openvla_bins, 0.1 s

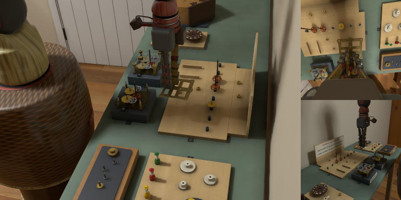R 52 -54 1030, 8 76 64, -31 63 -71, 11. Camera 744, -8 -76 -64

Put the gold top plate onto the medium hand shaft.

114 124 131 128 127 127 0
